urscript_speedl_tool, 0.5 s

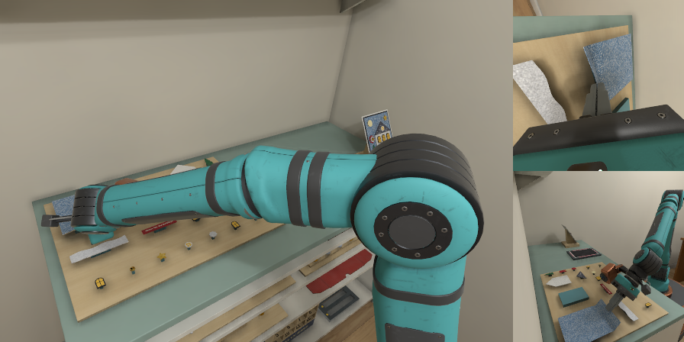R -366 586 607, -42 70 57, -42 -71 57, 0. Camera 1417, 4 55 83, 100 -8 0

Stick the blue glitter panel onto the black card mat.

speedl(in_tool([0.000, 0.140, -0.035, 0.00, 0.00, 0.00]), a=5)
rq_move(255)
